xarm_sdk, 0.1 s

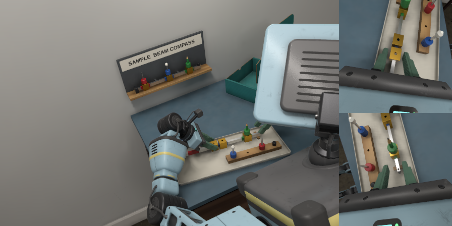R 570 -146 56, 13 59 -80, 97 -22 -1, 32. L 608 44 37, -11 -68 -73, -98 18 -1, 36. Base. Camera -177 389 898, 76 -20 -62, -38 -91 -17
right.set_servo_cartesian([569.9, -146.3, 56.4, -179.2, -37.1, 76.6])
right.set_gripper_position(249)
left.set_servo_cartesian([608.4, 43.9, 36.8, -179.4, -43.4, -100.5])
left.set_gripper_position(278)
base.move(0.0, 0.0, 0.0)

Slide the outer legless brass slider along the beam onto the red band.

right.set_servo_cartesian([574.6, -141.9, 40.5, -180.0, -39.7, 79.8])
left.set_servo_cartesian([608.1, 43.2, 36.4, -179.4, -43.4, -100.5])
left.set_gripper_position(17)
base.move(0.2, -0.1, 0.0)
